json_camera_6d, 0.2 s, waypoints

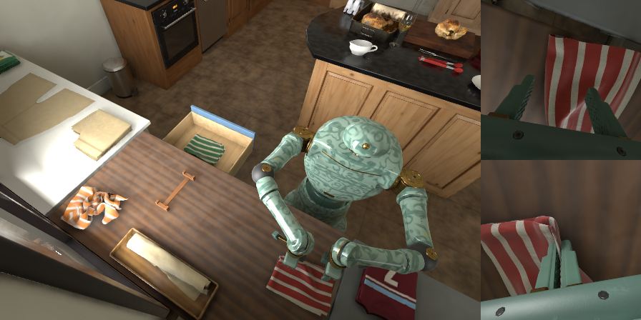R 199 409 1026, -3 61 79, 42 -71 57, 4. L 338 428 981, -3 61 79, -42 71 -56, 66. Base. Camera 1920, 2 -58 -81
{"right": {"position": [0.199, 0.409, 1.026], "rotation": [-0.907, -0.349, 0.233, 0.419, -0.707, 0.569], "gripper": 0.004}, "left": {"position": [0.338, 0.428, 0.981], "rotation": [0.906, 0.353, -0.234, -0.422, 0.709, -0.565], "gripper": 0.066}, "base": [0.000, 0.000, 0.000]}

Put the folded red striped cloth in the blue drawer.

{"right": {"position": [0.198, 0.397, 1.013], "rotation": [-0.907, -0.349, 0.235, 0.420, -0.711, 0.564], "gripper": 0.006}, "left": {"position": [0.339, 0.428, 0.980], "rotation": [0.906, 0.353, -0.234, -0.422, 0.709, -0.565], "gripper": 0.066}, "base": [0.000, 0.000, 0.000]}
